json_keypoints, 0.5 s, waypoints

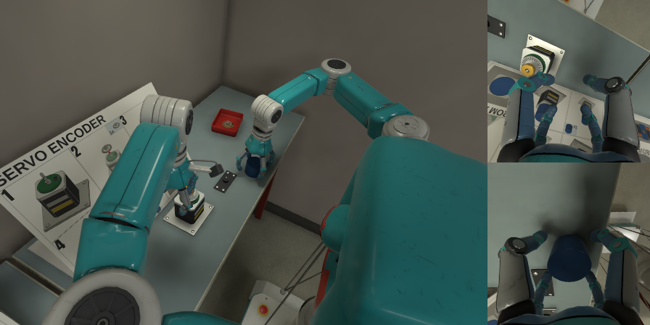R 403 -236 31, -1 1 -100, -70 72 2, 85, tips 0 -49 123, 49 0 123, 0 49 123, -49 0 123. L 480 96 166, 1 0 -100, -93 37 -1, 59, tips 0 37 123, 37 0 123, 0 -36 123, -36 0 123. Base. Camera 250 383 644, 21 -69 -69, -90 -42 14
{"right": {"points": [404.4, -237.0, 150.5, 439.7, -273.2, 29.7, 366.3, -198.1, 31.4], "thumb": [0.0, -49.2, 123.5], "index": [49.5, 0.0, 123.1], "middle": [0.0, 49.2, 123.1], "ring": [-49.4, 0.0, 123.1]}, "left": {"points": [479.6, 95.9, 286.2, 443.5, 110.9, 166.0, 517.3, 81.2, 166.5], "thumb": [0.0, 36.7, 123.1], "index": [36.7, 0.0, 123.4], "middle": [0.0, -36.2, 123.2], "ring": [-36.5, 0.0, 123.0]}, "base": [0.0, 0.0, 0.000]}

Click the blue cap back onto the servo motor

{"right": {"points": [404.5, -236.8, 150.2, 440.1, -273.2, 29.5, 366.5, -197.7, 31.0], "thumb": [0.0, -49.3, 123.1], "index": [49.8, 0.0, 123.1], "middle": [0.0, 49.6, 123.0], "ring": [-50.1, 0.0, 122.7]}, "left": {"points": [463.9, 218.0, 291.7, 425.3, 228.0, 171.6, 503.0, 208.2, 171.8], "thumb": [0.0, 36.9, 122.9], "index": [37.3, 0.0, 122.6], "middle": [0.0, -36.0, 123.3], "ring": [-36.8, 0.0, 123.1]}, "base": [0.1, 0.0, 0.000]}
